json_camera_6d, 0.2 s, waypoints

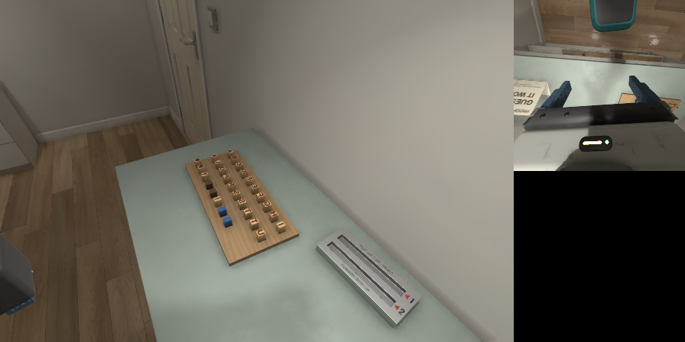R -182 147 196, -1 76 65, -64 -51 58, 110. Base. Camera 1417, 1 -76 -65
{"arm": {"position": [-0.182, 0.147, 0.196], "rotation": [-0.771, 0.408, -0.489, -0.636, -0.508, 0.580], "gripper": 0.110}, "base": [0.000, 0.000, 0.000]}

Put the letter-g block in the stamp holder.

{"arm": {"position": [-0.180, 0.147, 0.198], "rotation": [-0.771, 0.405, -0.491, -0.636, -0.508, 0.580], "gripper": 0.110}, "base": [0.026, 0.001, 0.023]}
